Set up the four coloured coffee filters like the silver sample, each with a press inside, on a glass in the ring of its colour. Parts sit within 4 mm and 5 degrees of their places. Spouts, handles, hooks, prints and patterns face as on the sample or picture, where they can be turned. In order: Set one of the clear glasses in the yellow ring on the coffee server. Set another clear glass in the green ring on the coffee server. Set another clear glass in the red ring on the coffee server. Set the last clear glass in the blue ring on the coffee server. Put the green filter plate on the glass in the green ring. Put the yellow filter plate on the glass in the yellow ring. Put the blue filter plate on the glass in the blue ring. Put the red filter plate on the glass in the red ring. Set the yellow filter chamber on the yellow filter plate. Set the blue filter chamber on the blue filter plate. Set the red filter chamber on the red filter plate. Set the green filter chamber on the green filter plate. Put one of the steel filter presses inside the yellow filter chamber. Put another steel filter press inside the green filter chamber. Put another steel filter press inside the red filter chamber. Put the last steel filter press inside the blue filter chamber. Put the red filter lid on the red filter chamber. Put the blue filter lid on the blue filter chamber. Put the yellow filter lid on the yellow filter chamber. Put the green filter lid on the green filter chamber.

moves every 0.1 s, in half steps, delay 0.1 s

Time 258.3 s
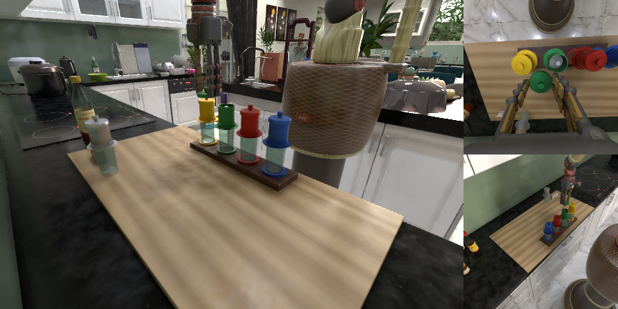C527 R483530419499600500570501428054e546383453

R553516493
R526520498
R510518501
R503512503
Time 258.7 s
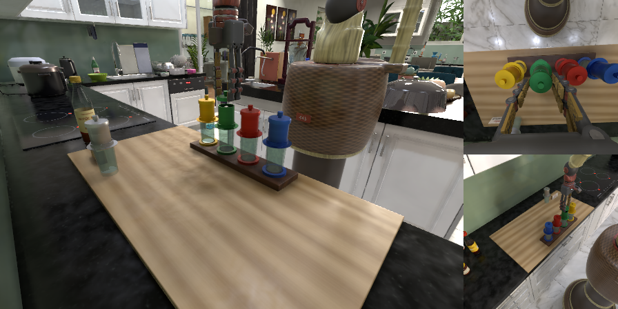C527 R495533417500600500570500428054e551382452

R503504503
hold
hold
hold
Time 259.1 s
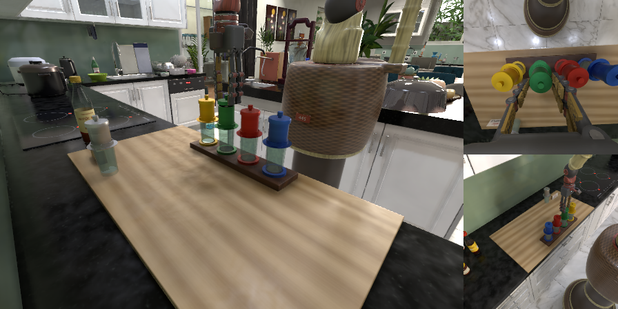C527 R495535417500600500570500428054e550383451

hold
hold
hold
R499498504
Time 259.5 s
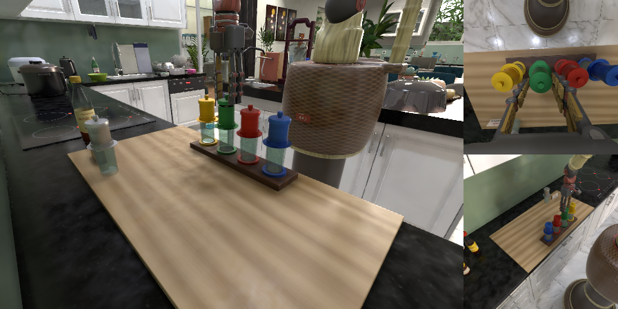C527 R495535417500600500570500428054e550383451

hold
R499498504
hold
hold
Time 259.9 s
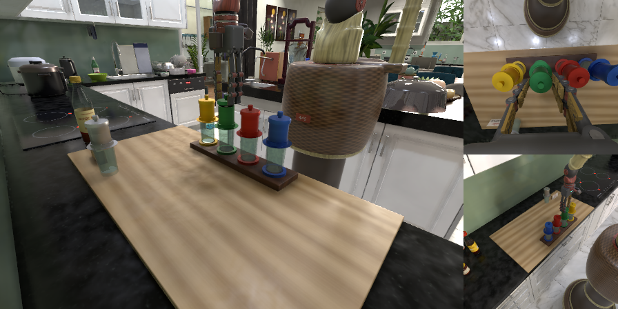C527 R495535417500600500570500428054e550383451

hold
R502502501
R502508501
R502512501
R502510501
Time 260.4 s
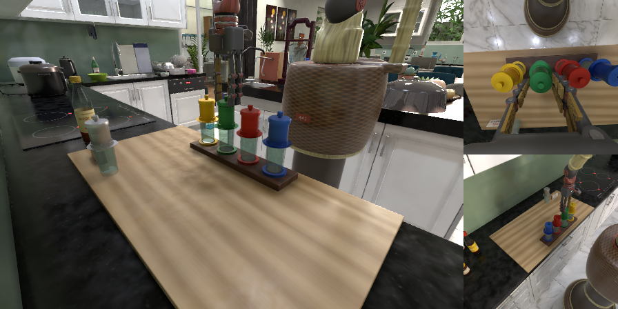C527 R495536417500600500570500428054e549384451

R501506503
R501504503
R501502503
hold
